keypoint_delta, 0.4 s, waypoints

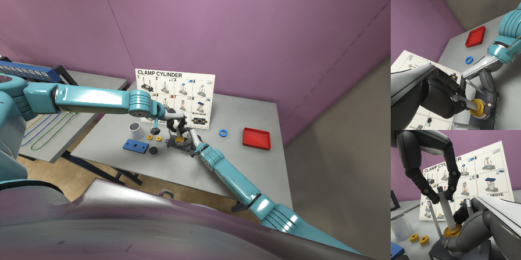R -80 558 352, -84 50 23, 15 -19 97, 35, tips 15 20 125, 21 67 125, 5 74 126. L -83 481 353, -1 100 0, -81 -1 -59, 8, tips 16 -34 124, 23 -56 125, 6 -56 125. Base. Head 14 54. Camera 633, 0 81 58, 100 0 0

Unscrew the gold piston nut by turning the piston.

R500500500503496516498503484t500511498i500497499m500494498 L499497502504500514499499486t499487495i499506498m500506497
